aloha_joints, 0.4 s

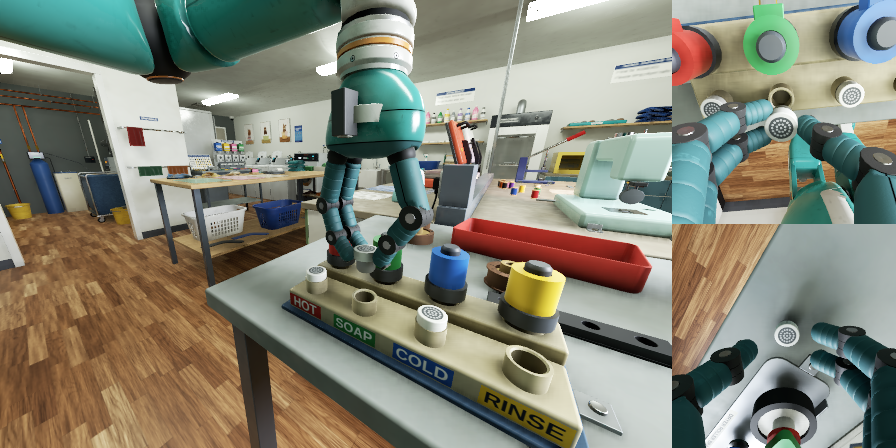R joints 119 63 -114 117 107 -60 17, 399 -177 68, 1 0 -100, 66 75 1, 40, tips 0 -29 146, 12 28 147, -12 28 146. L joints 84 73 -64 130 -81 89 -12, 337 198 102, 0 -1 -100, 3 -100 1, 16, tips 0 17 145, 12 -17 146, -12 -16 147. Torso joints 484. Base. Camera 172 68 187, 66 70 -28, 73 -68 0
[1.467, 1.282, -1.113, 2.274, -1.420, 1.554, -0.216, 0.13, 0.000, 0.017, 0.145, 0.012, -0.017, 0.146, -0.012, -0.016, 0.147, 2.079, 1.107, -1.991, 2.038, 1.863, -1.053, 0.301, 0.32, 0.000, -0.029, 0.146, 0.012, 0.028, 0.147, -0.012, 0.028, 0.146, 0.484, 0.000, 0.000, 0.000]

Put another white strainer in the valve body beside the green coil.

[1.430, 1.273, -1.161, 2.279, -1.488, 1.509, -0.217, 0.01, 0.000, 0.010, 0.143, 0.012, -0.011, 0.145, -0.012, -0.011, 0.145, 2.079, 1.107, -1.991, 2.039, 1.863, -1.053, 0.301, 0.32, 0.000, -0.029, 0.146, 0.012, 0.028, 0.147, -0.012, 0.027, 0.146, 0.484, 0.000, 0.000, 0.000]
